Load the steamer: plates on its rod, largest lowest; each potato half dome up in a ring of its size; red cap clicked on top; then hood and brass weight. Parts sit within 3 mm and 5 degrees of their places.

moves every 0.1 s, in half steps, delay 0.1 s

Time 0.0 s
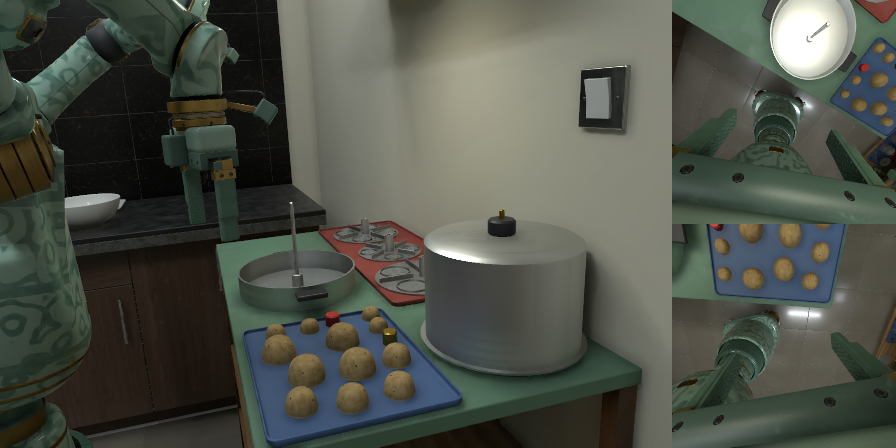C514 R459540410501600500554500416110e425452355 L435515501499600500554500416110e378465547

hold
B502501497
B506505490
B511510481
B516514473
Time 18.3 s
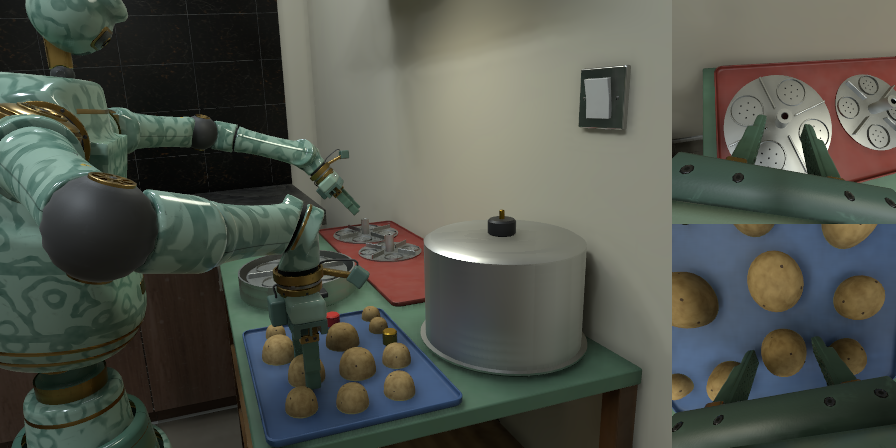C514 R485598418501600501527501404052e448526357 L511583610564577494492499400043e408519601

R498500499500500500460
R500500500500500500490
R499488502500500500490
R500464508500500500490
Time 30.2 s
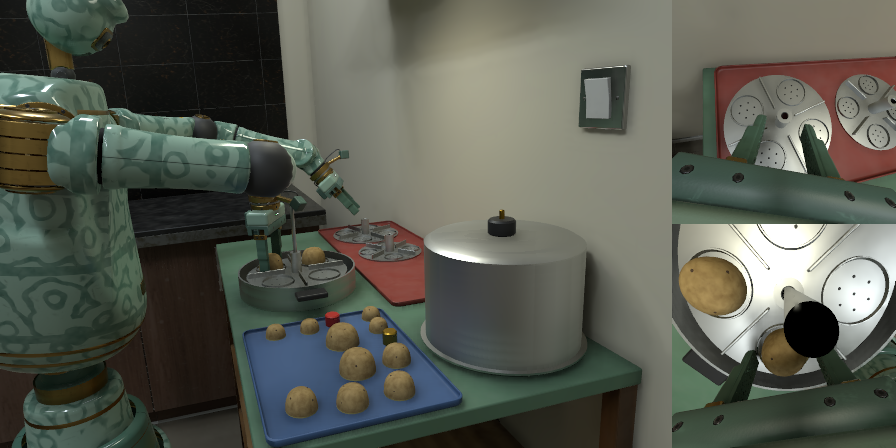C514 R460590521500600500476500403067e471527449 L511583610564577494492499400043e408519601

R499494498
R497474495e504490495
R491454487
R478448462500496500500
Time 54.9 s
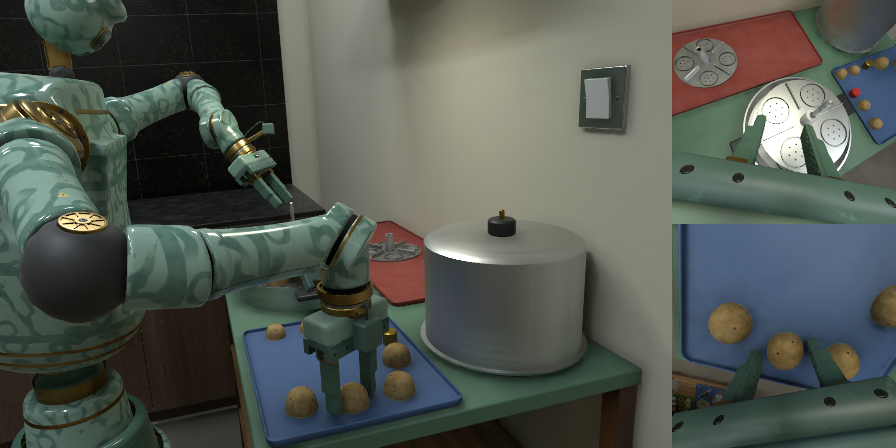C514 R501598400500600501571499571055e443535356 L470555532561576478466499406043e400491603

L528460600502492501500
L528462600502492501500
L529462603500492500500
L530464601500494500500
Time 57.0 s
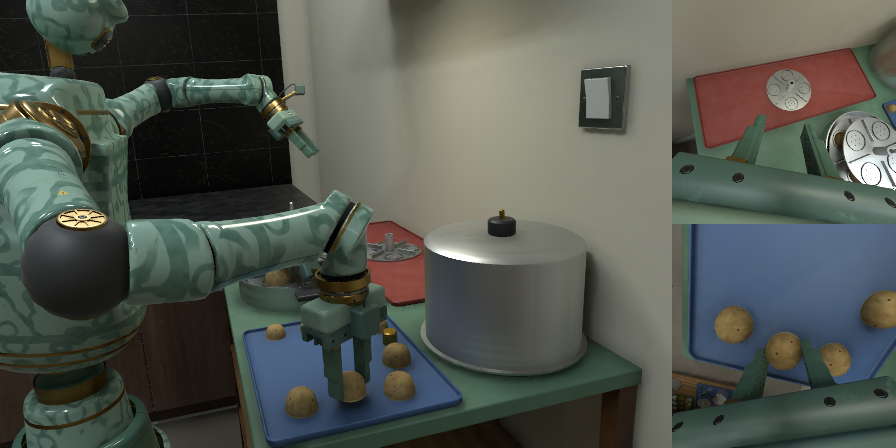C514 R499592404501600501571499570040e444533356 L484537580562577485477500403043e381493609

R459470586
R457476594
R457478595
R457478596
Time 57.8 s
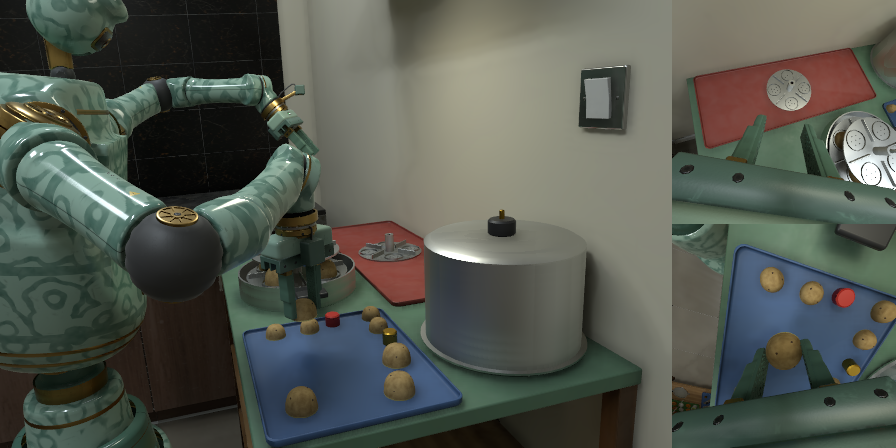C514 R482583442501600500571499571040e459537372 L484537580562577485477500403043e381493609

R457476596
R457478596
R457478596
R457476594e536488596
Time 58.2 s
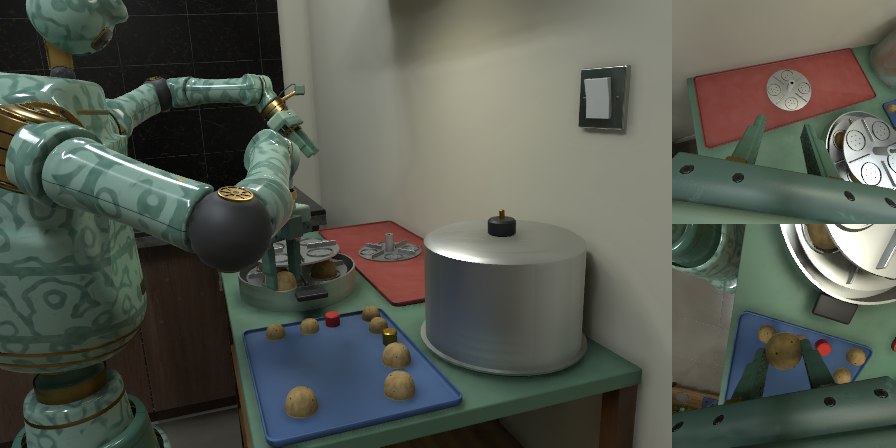C514 R473578463500600501570499571040e469536389 L484537580562577485477500403043e381493609

R457476594e528488600
R457478596e521482603
R457478596e514478605
R457476594e506478604
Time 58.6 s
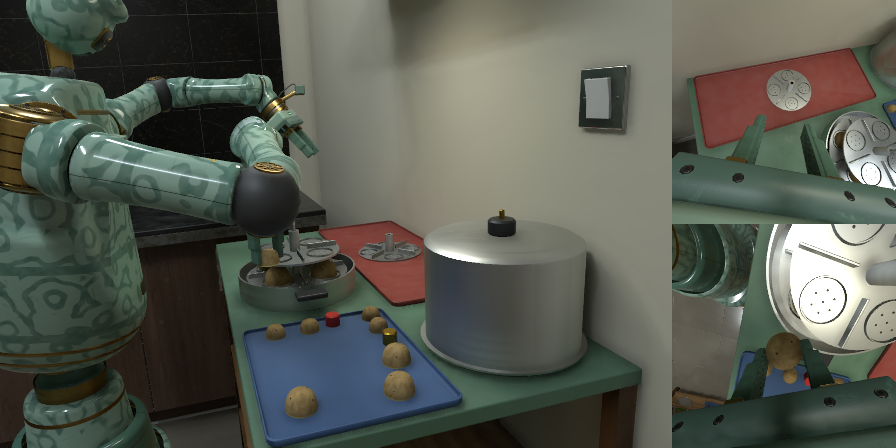C514 R464573484500600500570500571040e476532411 L484537580562577485477500403043e381493609

R461478595e498480604
R470480600e490484603
R491486600502498501500e481490597
R516492599e476500587
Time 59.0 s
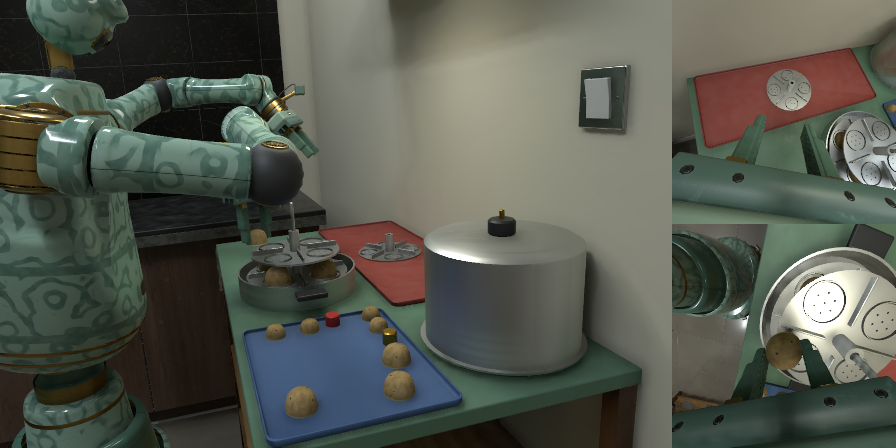C514 R456569505500600500570500571040e476527433 L484537580562577485477499403043e381493609

R528506580e473514567
R523528549
R514530523502500499500
hold
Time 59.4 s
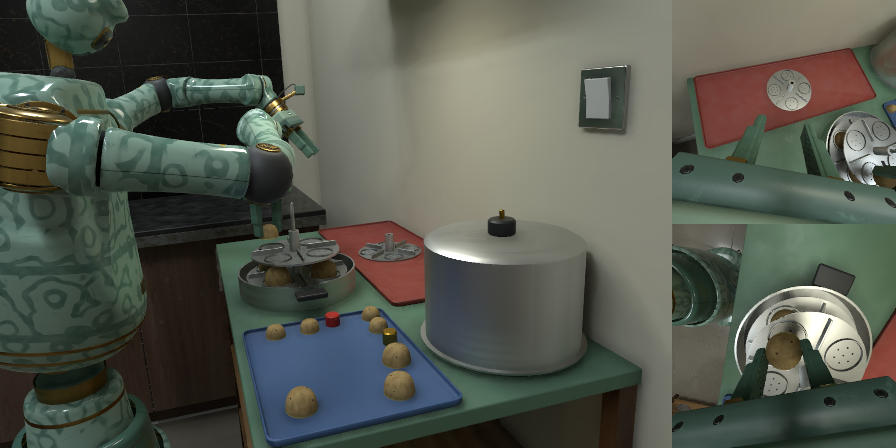C514 R461573520499600500570500572040e470530449 L484537580562577485477499403043e381493609

R502504501
R501500498
hold
R501504498
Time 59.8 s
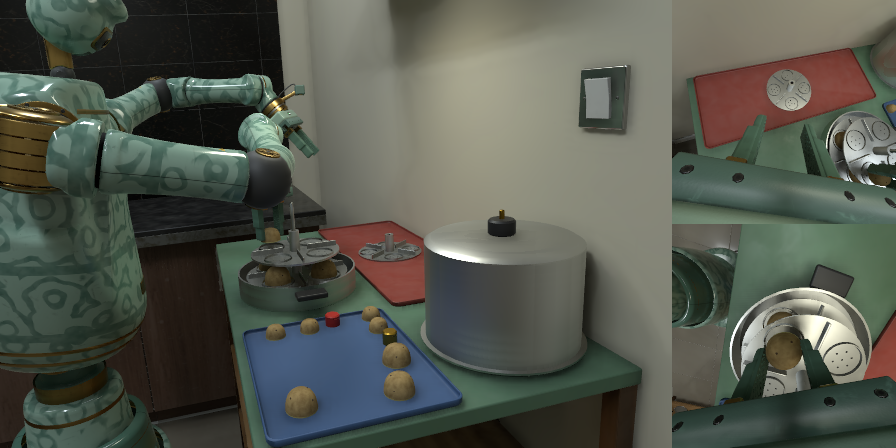C514 R461573520500600501570500572040e470531449 L484537580562577485477499403043e381493609

R500516500
R498520499
R498518499
R501512498
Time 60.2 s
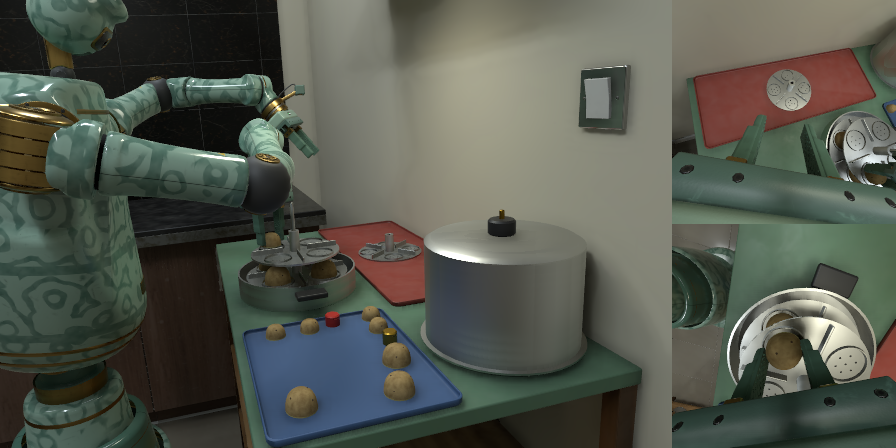C514 R461577520500600501570500572040e469534449 L484537580562577485477499403043e381493609

hold
hold
hold
R498500499500500500515
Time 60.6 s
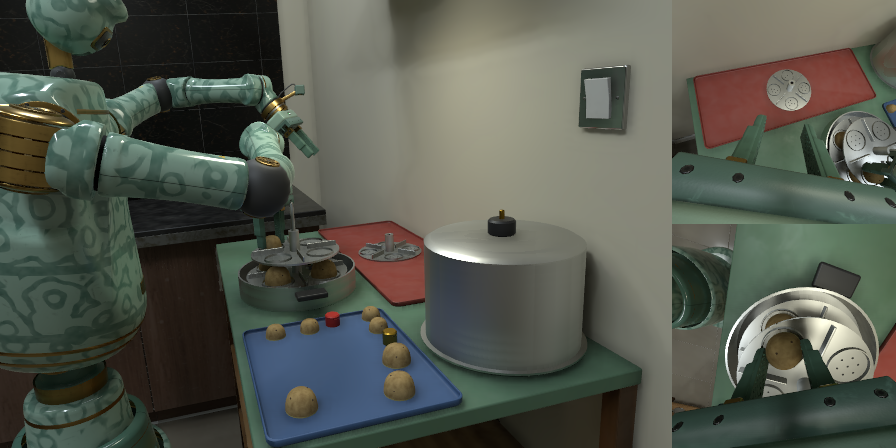C514 R461578520500600501570500572040e469534448 L484537580562577485477499403043e381493609

hold
hold
hold
R499484498
R497458495
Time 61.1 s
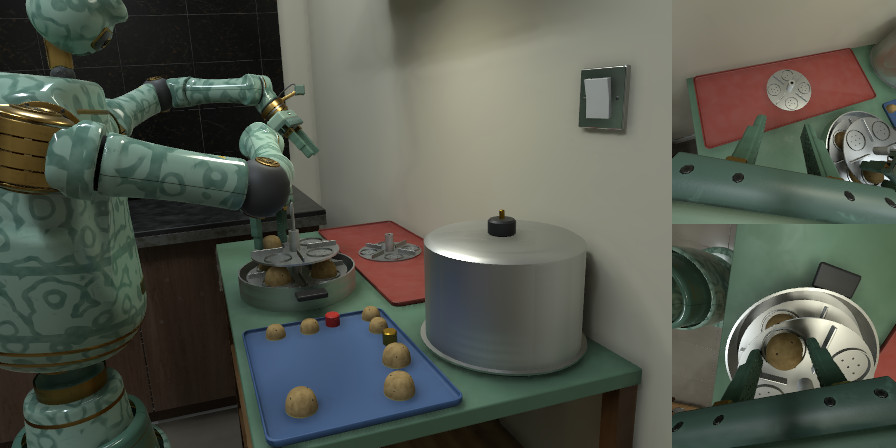C514 R461578520500600501570500572055e469534448 L484537580562577485477499403043e381493609

R491446474500502500500
R480450442500506500500
R480470415500508500500e530476428
R491492399499510502500e525494411
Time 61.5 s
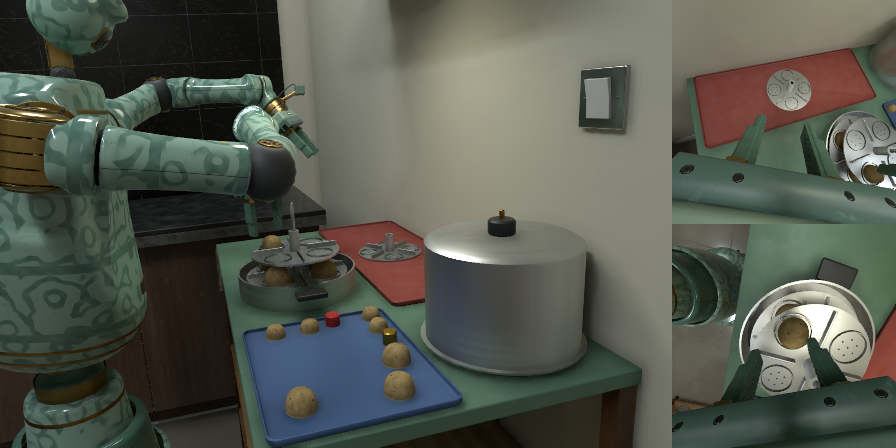C514 R459568514500600501571499570055e473526443 L484537580562577485477499403043e381493609

R512508397498510501500e519506403 L500498500
R536514402498510501500e509512400
R549518406498510501500e502518398
R555520408498508501500
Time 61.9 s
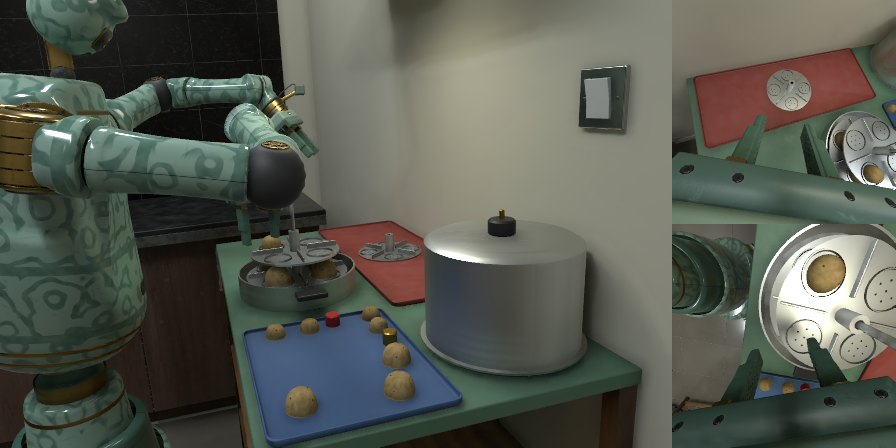C514 R463569490500600501577499564055e477528417 L484537580563577485477499403043e380493609

R557522409498508501500
R556520410500510500500
R556518410500510500500
R556518410498510499500e470518418
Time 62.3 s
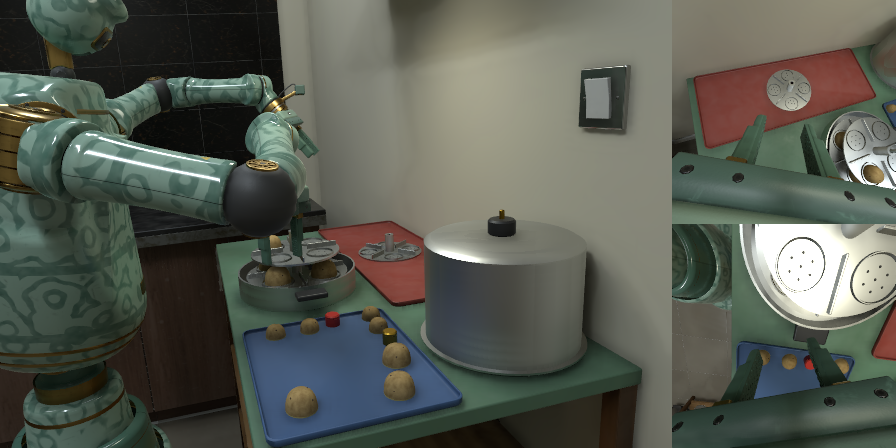C514 R474573473500600501580499559055e475531401 L484537580562577485477499403043e381493609

R556520410498510499500
R556520410498508499500
R556520410498508499500
R556520410500510500500
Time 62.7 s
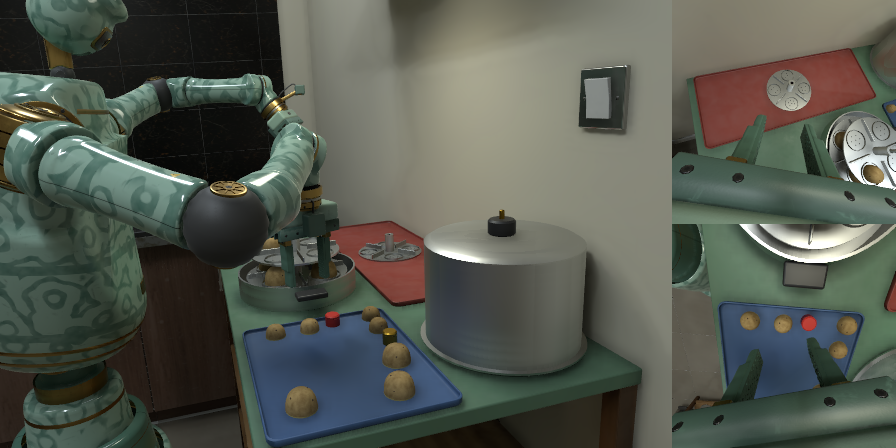C514 R488578451500600501585500553055e466534381 L484537580562577485477499403043e381493609

R556518410501510498500
R556518412501510498500
R556518412498510499500
R558518411498508499500
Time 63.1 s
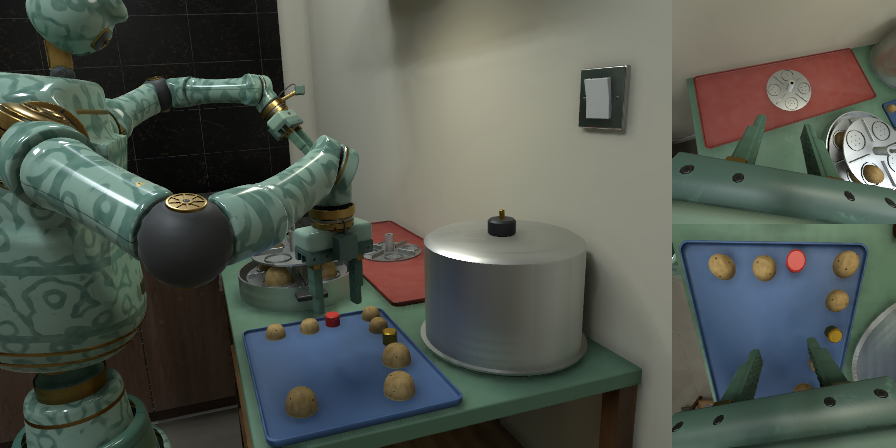C514 R499581434500600502588499548055e460534373 L484537580562577485477499403043e381493609

R558518413500508500500
R556518412501510498500
R549516421499510498500
R537512438
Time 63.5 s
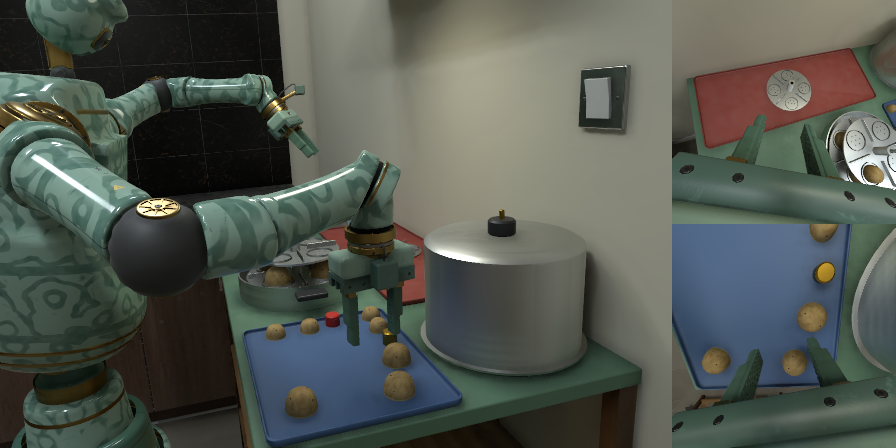C514 R511585415500600502591500542055e456534367 L484537580562577485477499403043e381493609

R524508463499504498500
R510502486
hold
R500498500500500500500
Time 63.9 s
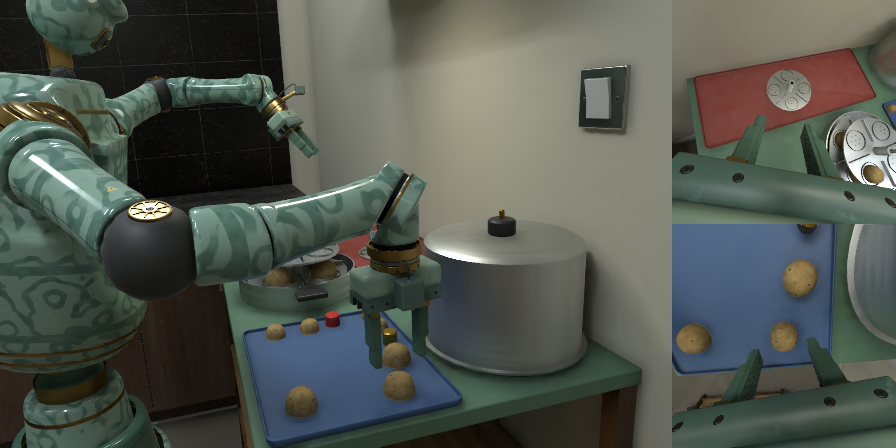C514 R517588406501600501592499538055e455534367 L484537580562577485477499403043e381493609

hold
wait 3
R499498502
hold
hold
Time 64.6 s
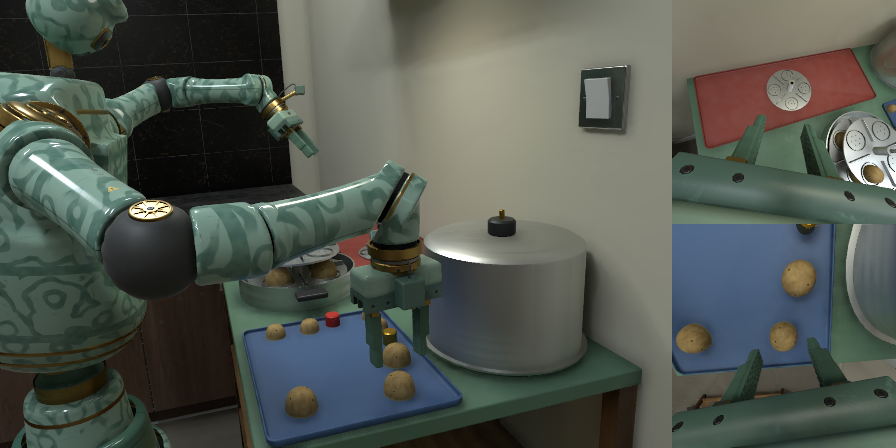C514 R517587406500600501592499538055e456534367 L484537580562577485477499403043e381493609

R498500501
hold
R498504499
R500522500
R500544500
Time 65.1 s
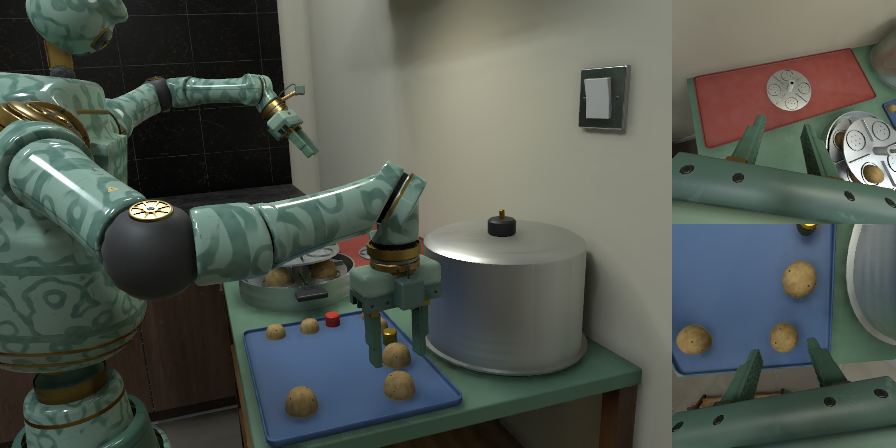C514 R517588406500600501592499538055e455534367 L484537580562577485477499403043e381493609

R498550499
R498542499
R498522499
R498506499
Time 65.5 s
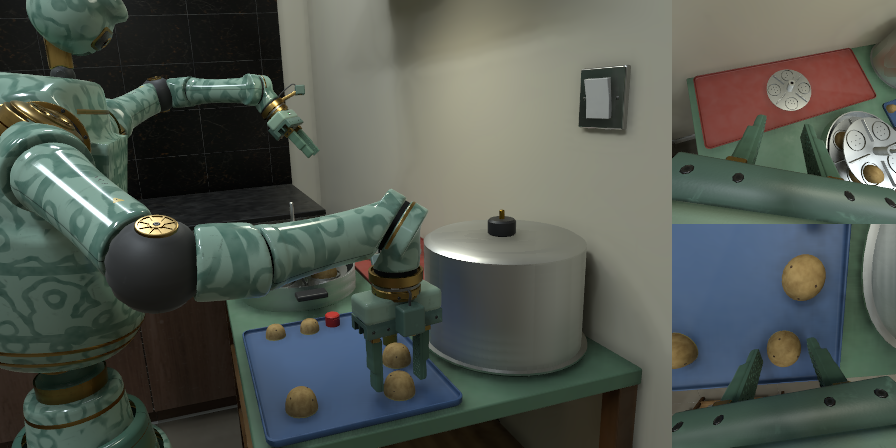C514 R517597406500600501592500538055e455538368 L484537580562577485477499403043e381493609

hold
hold
R500500500500500500460
R500500500500500500460
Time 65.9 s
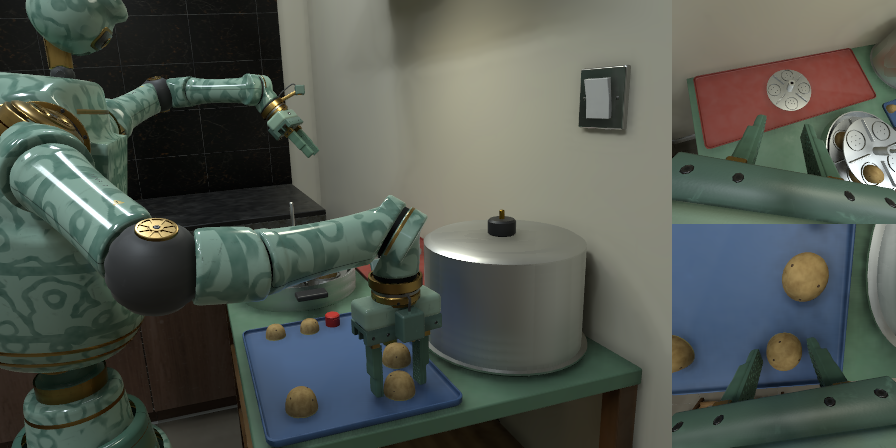C514 R517598406500600501592499538055e455539368 L484537580562577485477499403043e381493609

R500498500500500500460
R500498500500500500490
R499484504500500500490
R498462508500500500490
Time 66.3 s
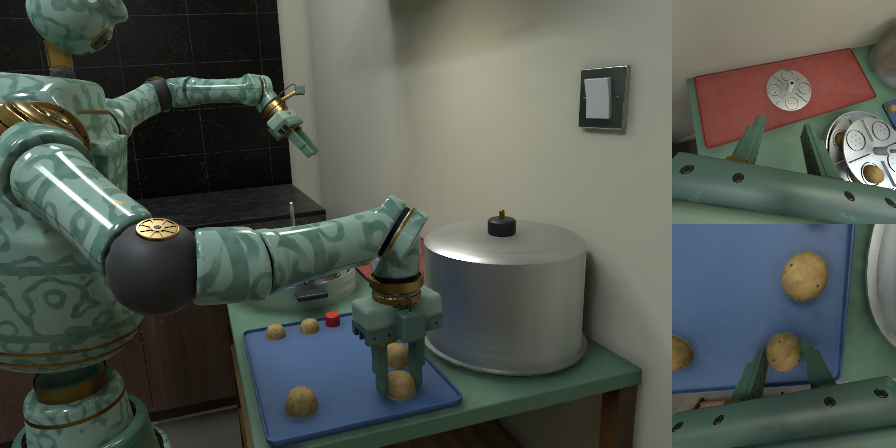C514 R517597407500600501592499538041e455539368 L484537580562577485477499403043e381493609

R492444525
R484438552500504500500
R479450575500506500500
R474468592499506502500
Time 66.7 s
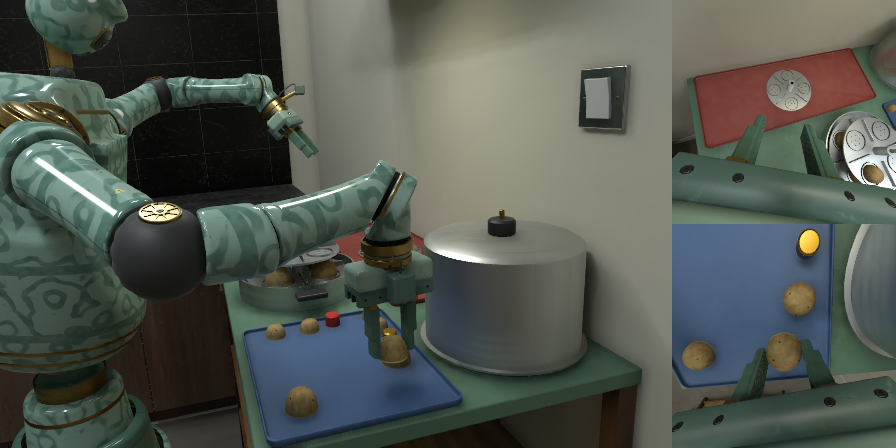C514 R514586417501600501593499536041e458535370 L484537580563577485477500403043e381493609

R474478599499504502500e532508545
R474482601500506500500
R472482600502506501500
R472480598502506501500
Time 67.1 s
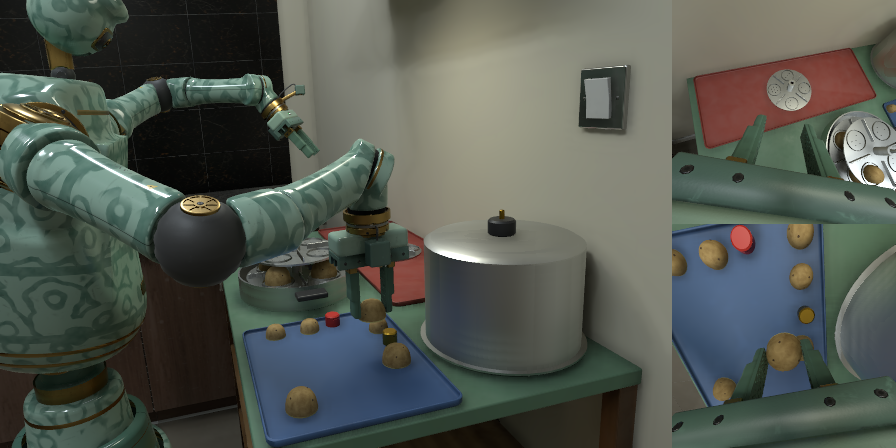C514 R509582438500600501595499532041e465535380 L484537580562577485477499403043e381493609

R472482598500506500500
R474482601500506500500
R474482601500506500500
R472482598502504501500
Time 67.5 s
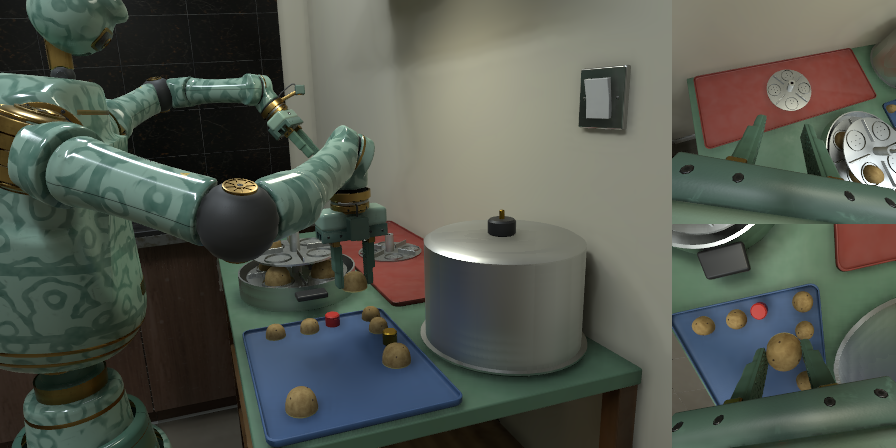C514 R504578458500600500596500528041e471534391 L484537580562577485477500403043e381493609

R472482598502504501500
R472482598500506500500e517490582
R474482599501506498500e512490585
R474482599502506499500e507488586
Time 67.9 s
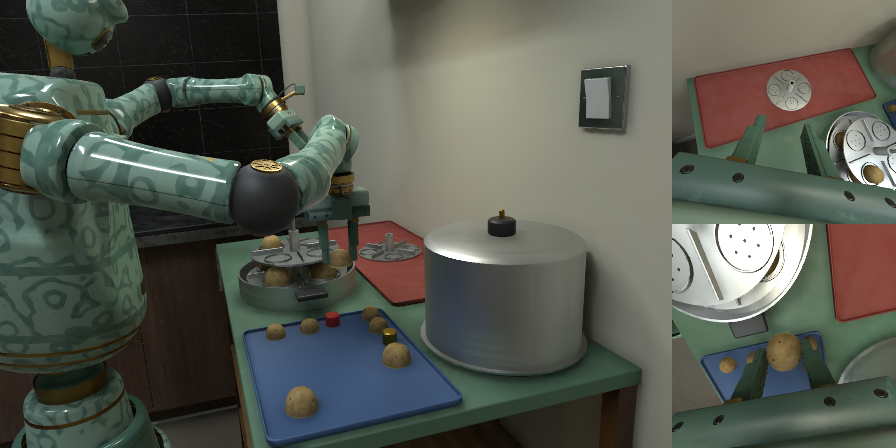C514 R497574482500600500597500524041e477530413 L484537580562577485477500403043e381493609

R474480601502506501500e502484590
R472480600500506500500
R472482598501506498500
R472482598502506499500
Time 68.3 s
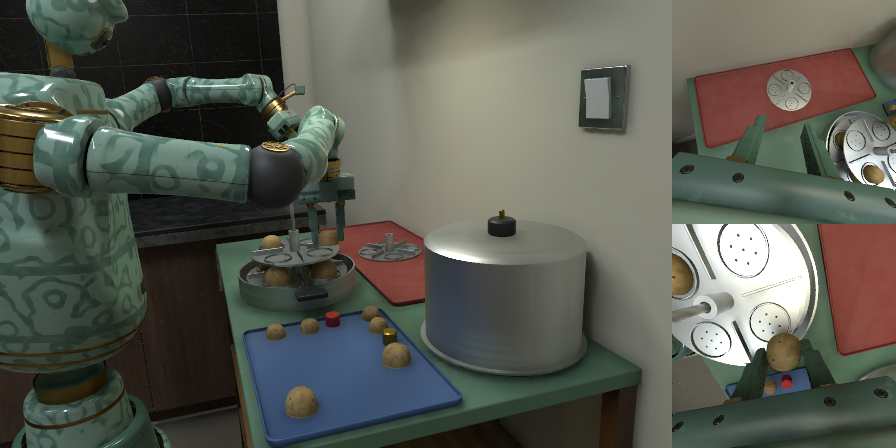C514 R492571501500600500598500520041e477527429 L484537580562577485477500403043e381493609

R469486597502506499500
R461492593502506499500
R460506576
R473524546500502500500
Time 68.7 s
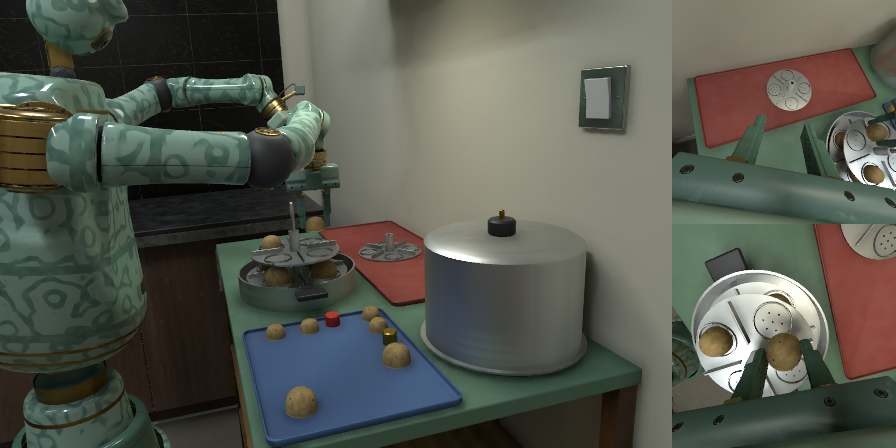C514 R484569523500600500599500515041e470523452 L484537580562577485477499403043e381493609

R488528519500502500500
R496516505
hold
R498498499
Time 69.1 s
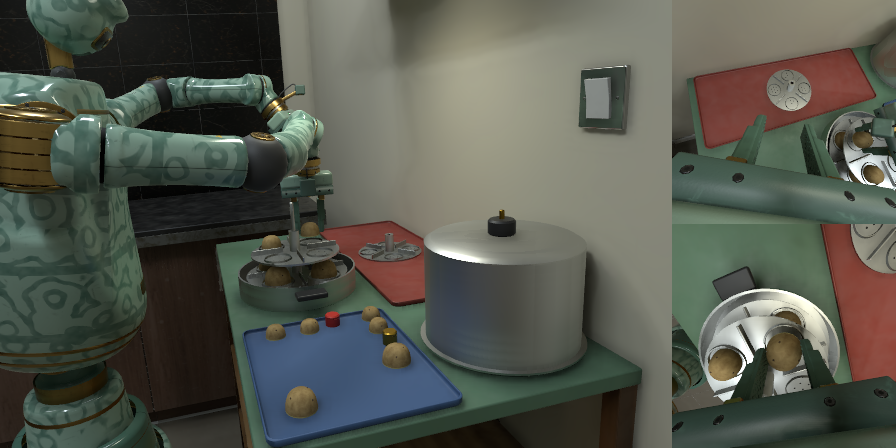C514 R482573526500600500599500514041e468525455 L484537580562577485477499403043e381493609

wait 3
R501500498
hold
hold
R499498498
hold
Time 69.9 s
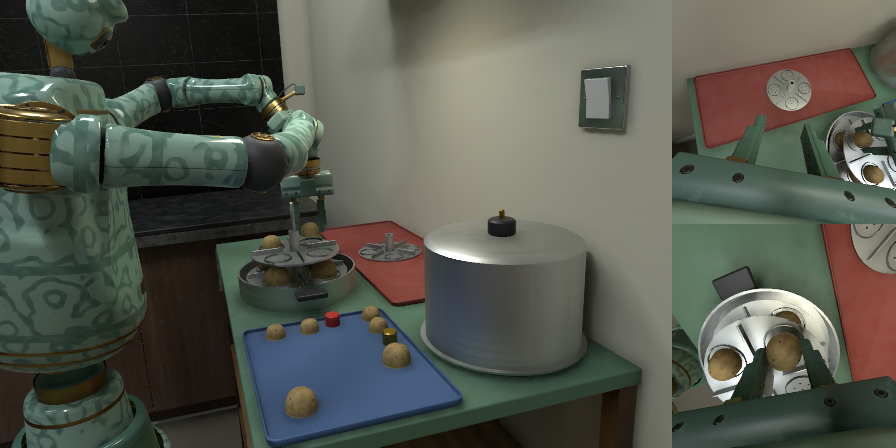C514 R482573526500600500599500514041e468525455 L484537580562577485477499403043e381493609

R498500499
R500510500
R500518500
R501520498
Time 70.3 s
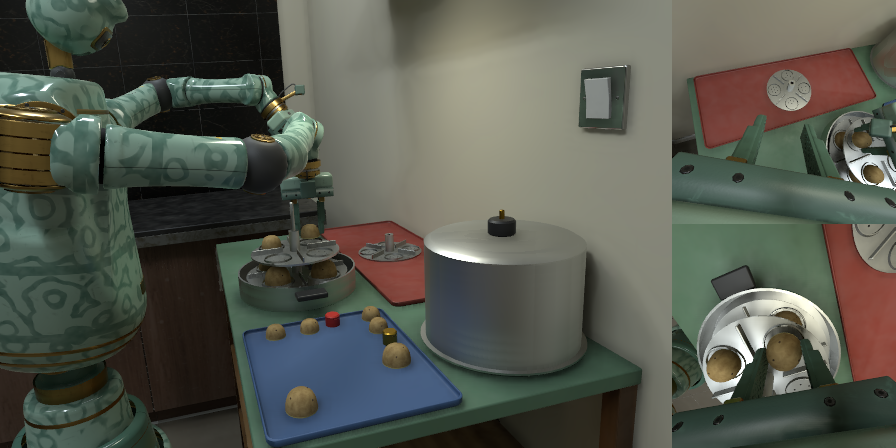C514 R482575526500600500599500514041e468527455 L484537580562577485477499403043e381493609

R498516499
hold
R498500499
hold
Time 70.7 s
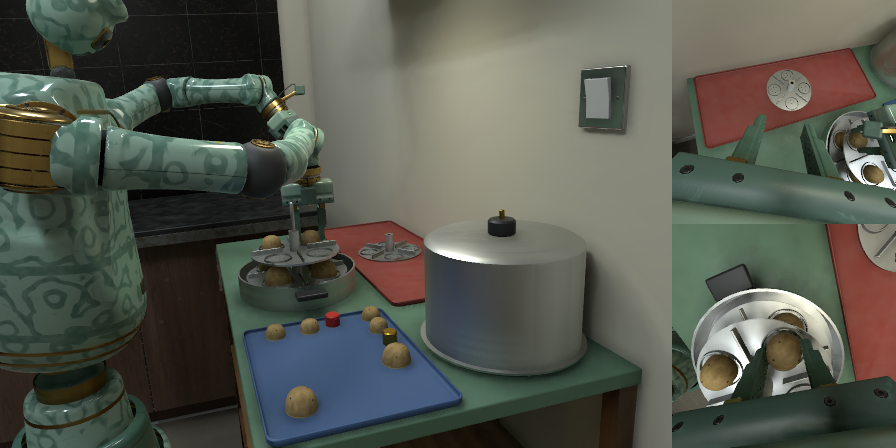C514 R482578526500600500599500514041e468528455 L484537580562577485477499403043e381493609

hold
R500498500500500500514
hold
hold
hold
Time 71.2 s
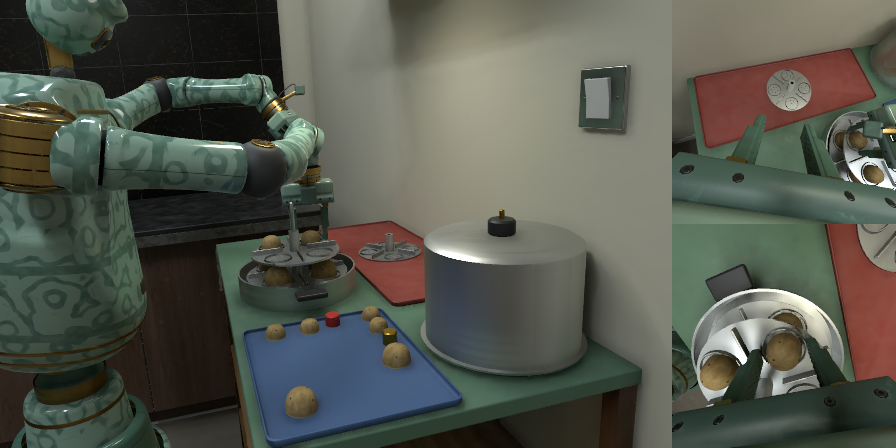C514 R482578526500600500599500514055e468528455 L484537580562577485477499403043e381493609

R501486498
R504460495
R517446478500504500500
R539450455500510500500
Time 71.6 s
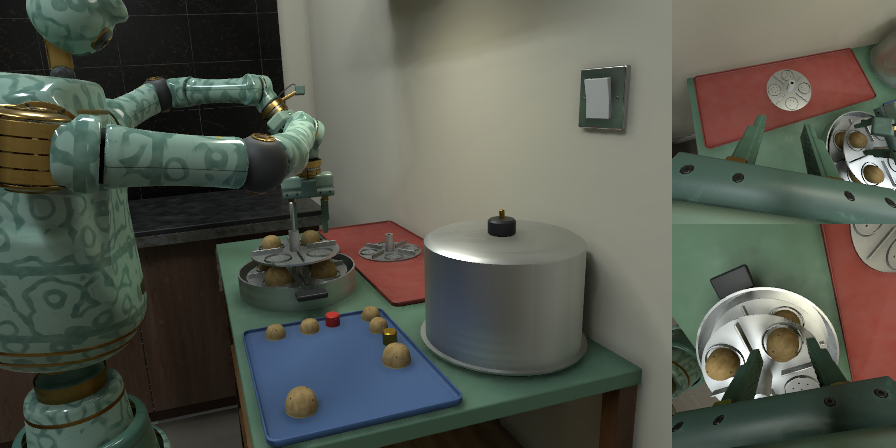C514 R484571524500600501599500513055e470524453 L484537580563577485477499403043e381493609

R552470430500516500500
R549492413500520500500e530504421
R533506404500520500500
R510514398500518500500
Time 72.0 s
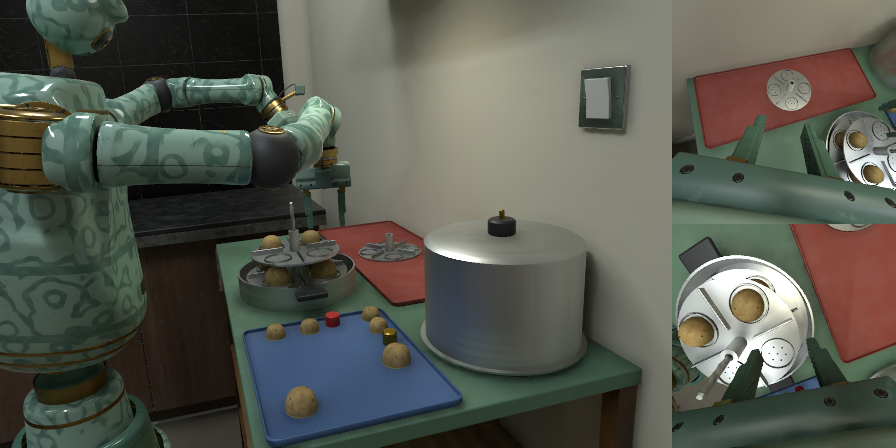C514 R493567509501600501600499502055e474522442 L484537580562577485477499403043e381493609

R494518396499518502500
R490520395499518502500
R488522394498518501500
R486522393498518501500e489514397
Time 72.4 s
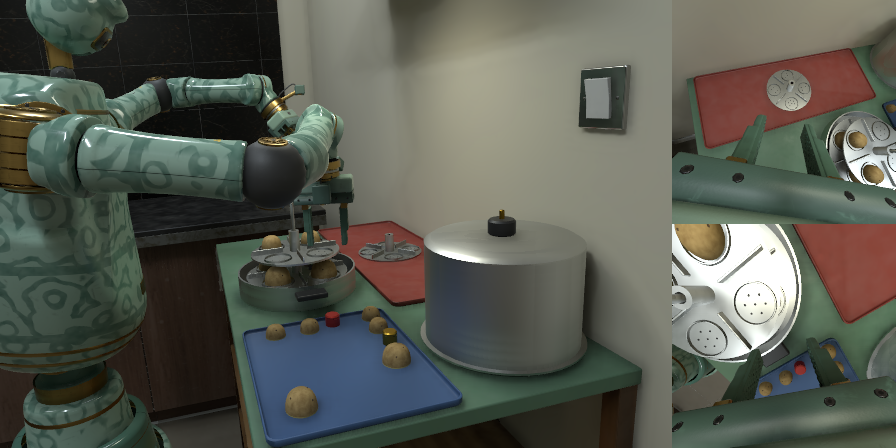C514 R493571487501600502599499488055e478525418 L484537580563577485477499403043e381493609

R488520394499518502500e483516399
R488520394499520502500e476510401
R488520394499520502500e467506402
R488520396499518502500e460504404
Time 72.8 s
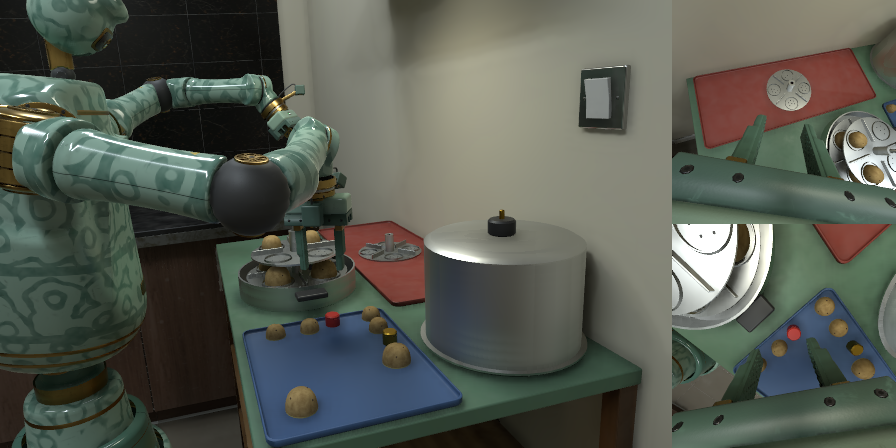C514 R490576461501600502596499472055e472528390 L484537580562577485477499403043e381493609

R488520396498518501500e455504407
R488520394498518499500
R488520394500518500500
R488520394499518502500
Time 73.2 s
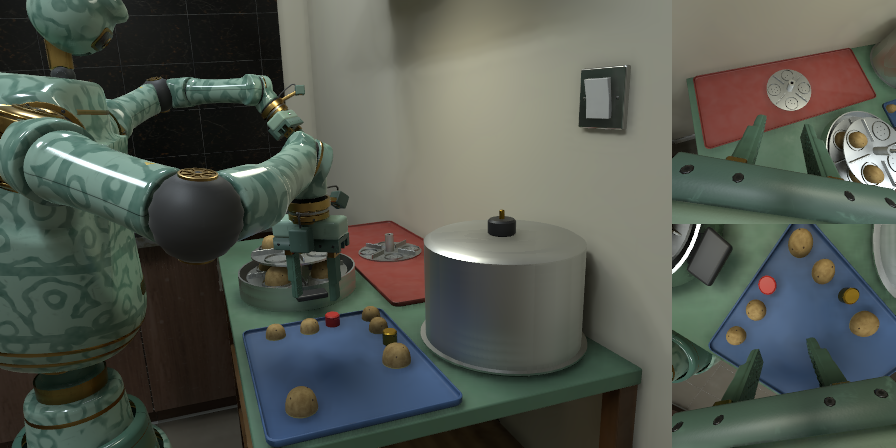C514 R488580441501600501592499461055e464528375 L484537580562577485477499403043e381493609

R488520396499518502500
R488518396498518499500
R488518396498518499500
R489520397499518502500
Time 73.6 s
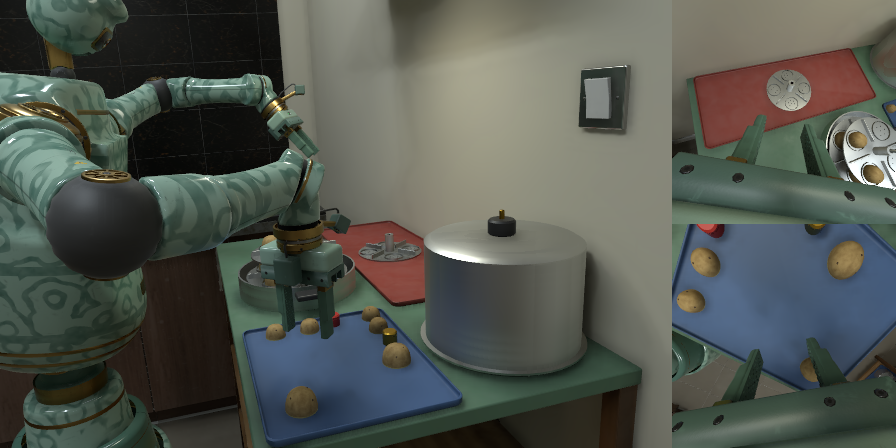C514 R485585416502600501585499448055e445524355 L484537580562577485477499403043e381493609

R490516407499516502500
R492512429500512500500
R495508455500508500500
R498502480
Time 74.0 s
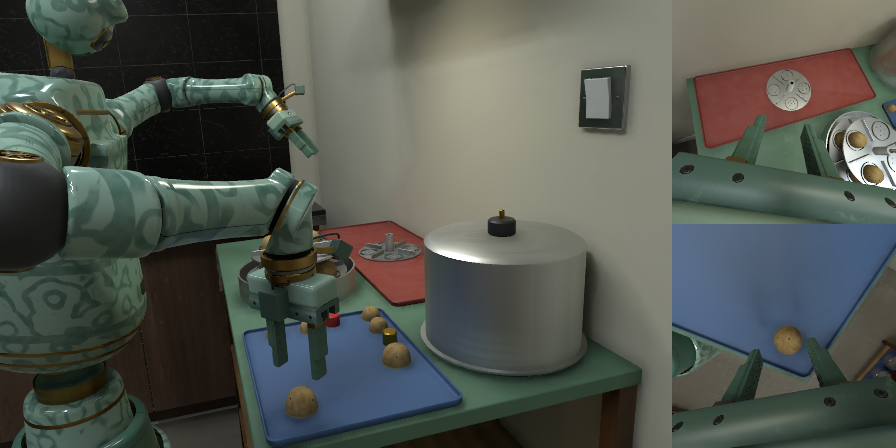C514 R484588400501600501580500440055e435518348 L484537580563577485477499403043e381493609

hold
hold
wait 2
R499500502
hold
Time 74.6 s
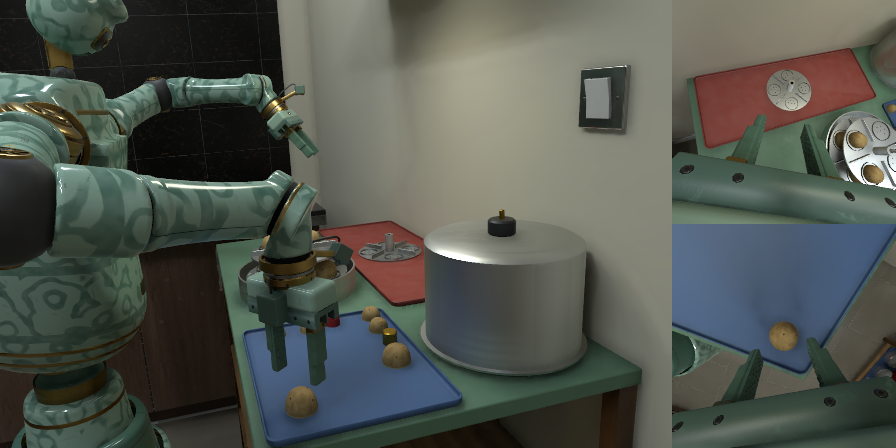C514 R484588399501600501580500440055e434518348 L484537580562577485477499403043e381493609

R498500501
hold
hold
hold
R500524500
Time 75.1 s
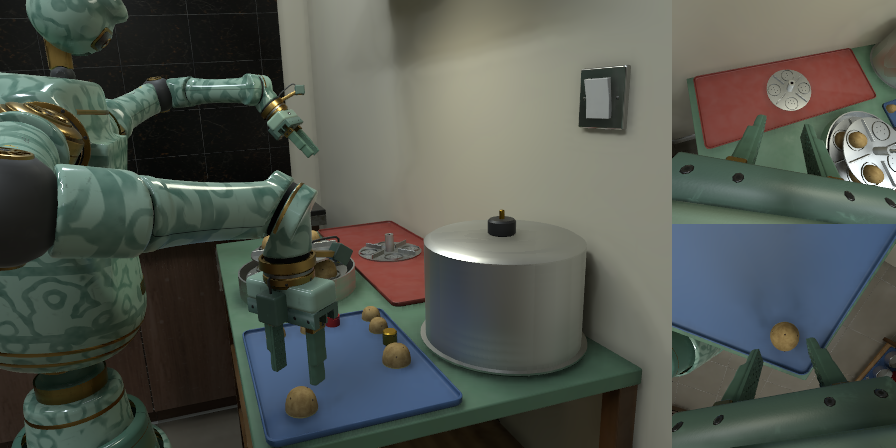C514 R484588400501600501580500440055e435518348 L484537580562577485477499403043e381493609

R502546499
R502550499
R500540500
R498522499
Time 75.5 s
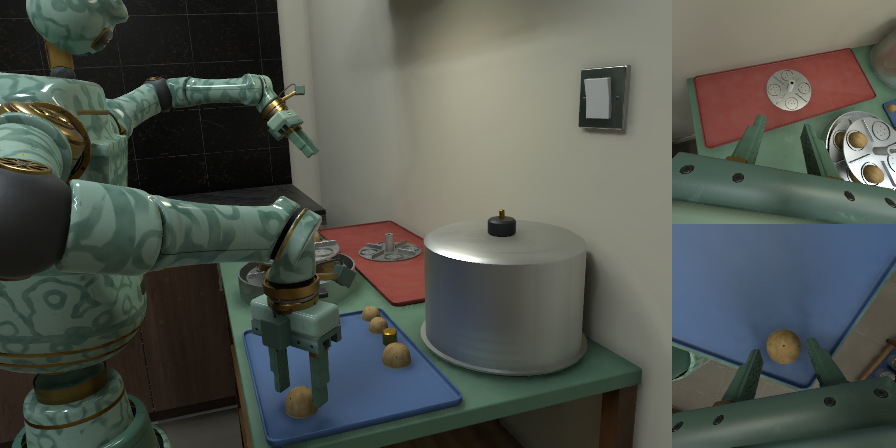C514 R484597400501600501580500440055e436521349 L484537580562577485477499403043e381493609

R498506499
R500500500
hold
R500498500500500500460
R500498500500500500460
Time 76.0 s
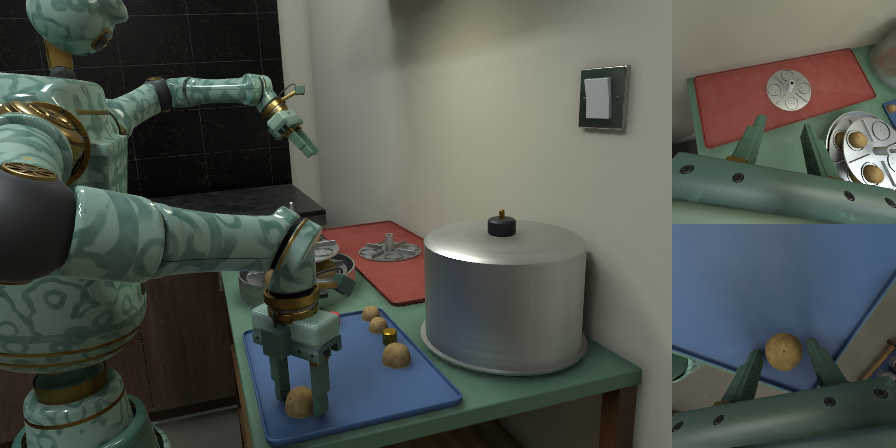C514 R484599400501600501580500440047e436522349 L484537580562577485477499403043e381493609

R500498500501500498460
R498500499501500498490
R498496501500502500490
R500476508500502500490
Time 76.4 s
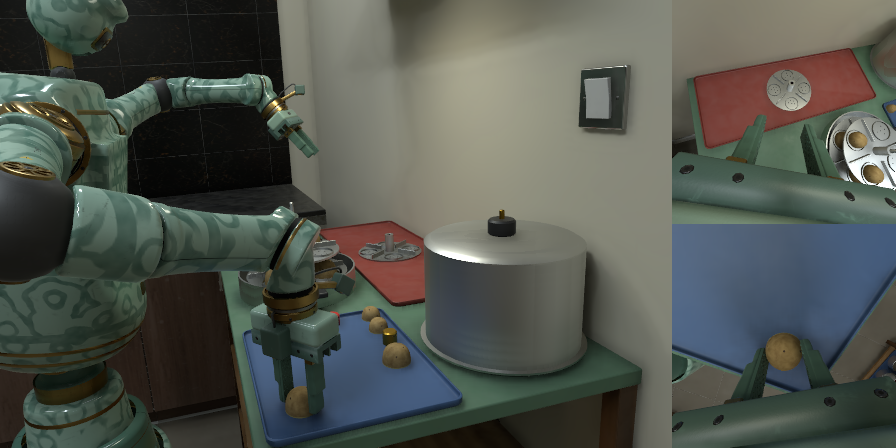C514 R484598400501600501579500439040e436522349 L484537580562577485477499403043e381493609

R501456523500504500500
R502456555500512500500
R504464585500518500500
R503472599499520502500
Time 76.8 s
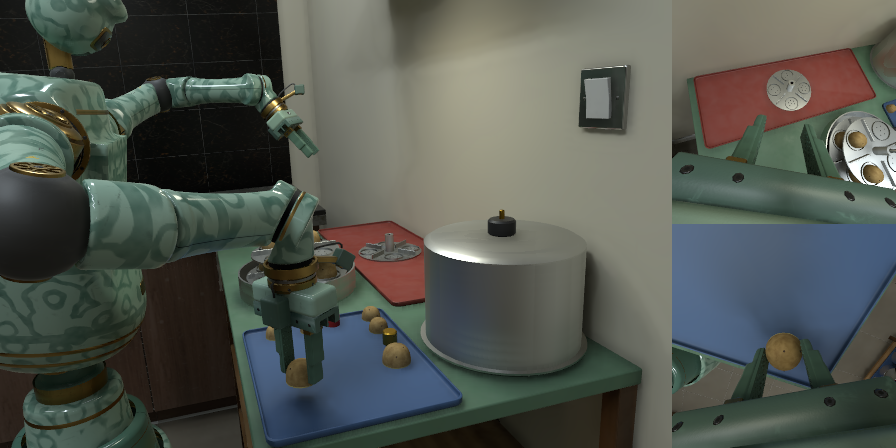C514 R484591408502600501575499434040e439522350 L484537580563577485477500403043e381493609

R503476601499522502500
R503476601500522500500e571516563
R503476601500522500500
R504476604500522500500
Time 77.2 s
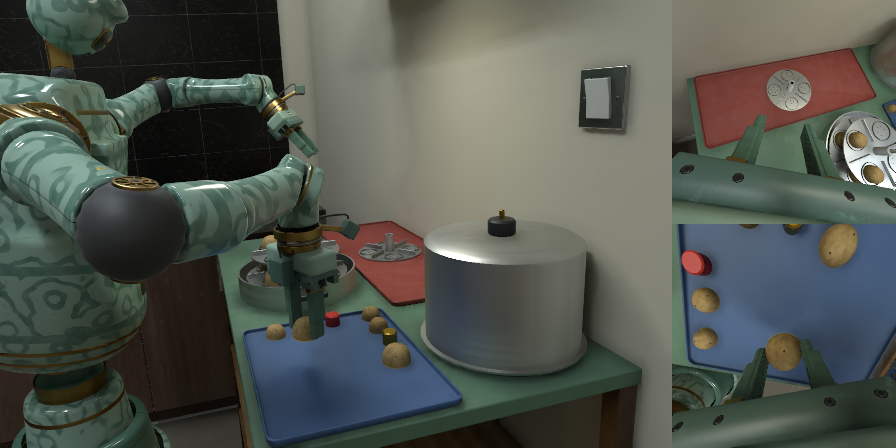C514 R485585433501600500562500422040e457528366 L484537580562577485477500403043e381493609

R504476604500522500500
R503474601502522499500
R502476599502522499500
R503476601500520500500
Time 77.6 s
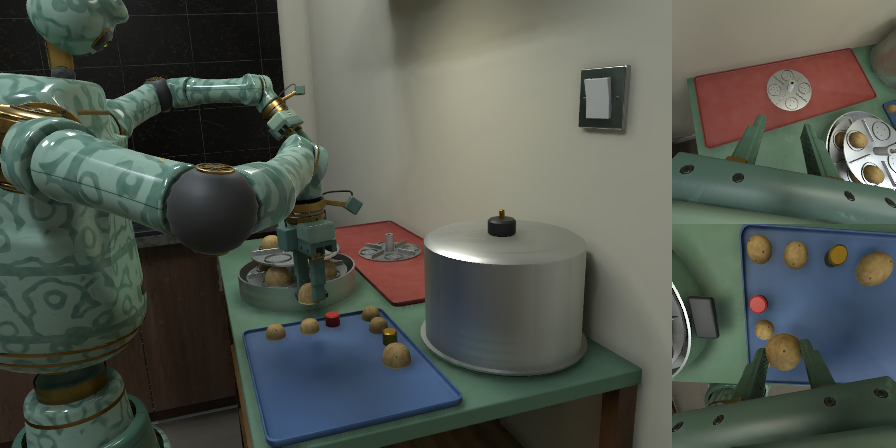C514 R486580455501600500548500412040e470527384 L484537580562577485477500403043e381493609

R504474604500520500500
R503476601502522499500
R501476601502522499500
R503476601502522501500e516484599
